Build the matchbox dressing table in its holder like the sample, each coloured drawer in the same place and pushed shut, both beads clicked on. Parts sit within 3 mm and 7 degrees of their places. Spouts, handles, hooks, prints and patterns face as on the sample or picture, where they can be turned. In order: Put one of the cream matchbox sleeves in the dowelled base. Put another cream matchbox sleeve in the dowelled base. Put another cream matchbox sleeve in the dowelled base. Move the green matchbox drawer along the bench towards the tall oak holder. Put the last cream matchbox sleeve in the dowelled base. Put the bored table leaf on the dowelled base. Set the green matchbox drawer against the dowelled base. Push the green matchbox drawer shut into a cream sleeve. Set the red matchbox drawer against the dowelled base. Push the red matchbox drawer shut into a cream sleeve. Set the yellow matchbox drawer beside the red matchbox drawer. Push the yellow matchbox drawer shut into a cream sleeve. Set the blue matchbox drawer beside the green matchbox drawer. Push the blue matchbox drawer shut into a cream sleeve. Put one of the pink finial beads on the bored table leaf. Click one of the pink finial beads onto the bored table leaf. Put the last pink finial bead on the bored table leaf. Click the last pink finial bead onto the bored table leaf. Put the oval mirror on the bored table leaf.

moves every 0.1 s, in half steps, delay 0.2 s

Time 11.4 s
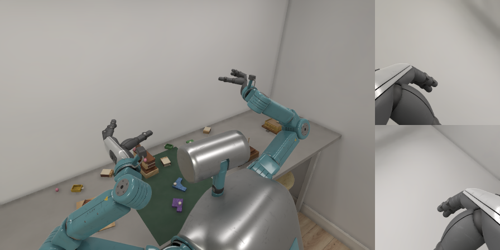C531 R545591510420489559559501581096t515488623i521606624m504606625e621642481 L458597407529493595595511472096t515512623i521394624m504394625e417654347

hold
R501496498 L501496498
R504488497e505488496 L504488497e504490500
R504476497e509476491 L504476497e507482499
R505466496502500501500e511462488 L505466496502500501500e511476497
R502460496e513452484 L502458496e512472495
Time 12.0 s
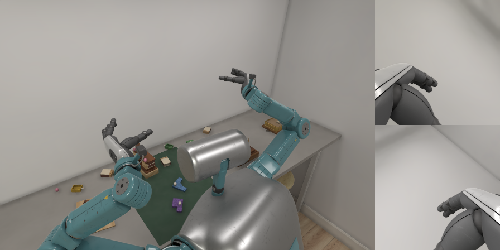C531 R546589510420488559559501581096t515488623i521606624m504606625e621641480 L458595406529493595595511472096t515512623i521394624m504394625e417653348

R501450498e514442483 L501450498e515464494
R503444499e513438480 L503444499e516458495
R503448499e512440482 L502448501e515460494
R500454500e511444483 L500454500e515466494
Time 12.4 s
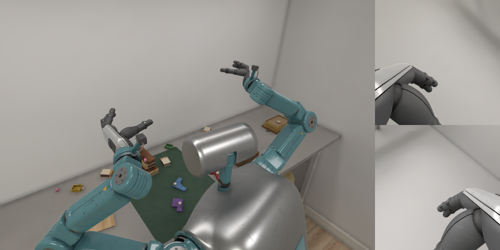C531 R547578509420488559559501581096t515488623i521606624m504606625e625628476 L459584406529492595595512472096t515512623i521394624m504394625e420644347

R500456500e509446487 L500458500e513468493
R500456500e509446487 L500456500e513468493
R500454500e509446487 L500454500e513466493
R500458500e509448487 L500458500e513468493
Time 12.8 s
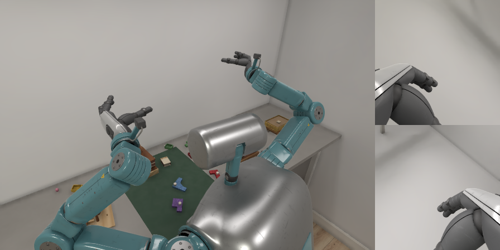C531 R547570509420488559559501581096t515488623i521606624m504606625e626619474 L459576406529492595595512472096t515512623i521394624m504394625e422639346

R500462500e508450489 L500462500e513472493
R500456500e508446489 L499456502e514466496
R500452500e507442488 L498452499e514464496
R499454502e507444488 L497454501e514464496
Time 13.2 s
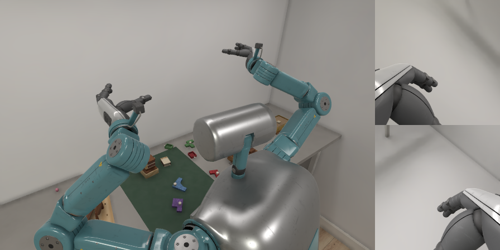C531 R547561509420488559559501581096t515488623i521606624m504606625e628608471 L459567406529492595595512472096t515512623i521394624m504394625e425632344

R497460501e506448489 L497460501e512468495
R497462501e505450491 L499462502e512468495
R499460502e505450491 L500460500e511468497
R500458500e505450491 L500458500e513466498
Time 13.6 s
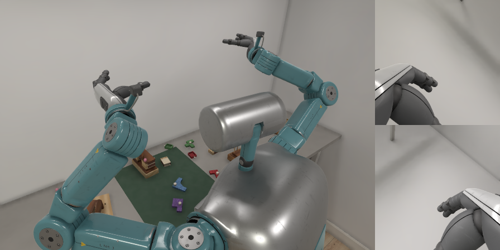C531 R546552509420488559559501581096t515488623i521606624m504606625e630596468 L459557406529492595595512472096t515512623i521394624m504394625e428625343

R500458500e505450491 L499458502e512466500
R499458502e504450493 L496458503e512466500
R498460504e504450493 L496460503e512468500
R496464503e503452495 L497462501e511470501
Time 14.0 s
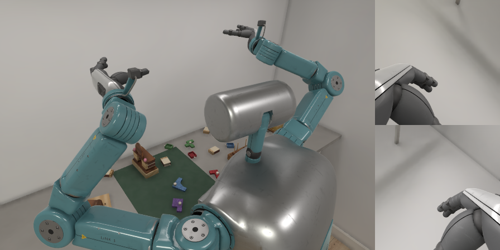C531 R546543509420488559559501581096t515488623i521606624m504606625e631586467 L459549406529492595595512472096t515512623i521394624m504394625e430618343

R497470501498500499500e504456497 L499470502498500499500e511476501
R497478501e502466501 L498478504e510484503
R498488504 Le506494506
R498498504 L497498501
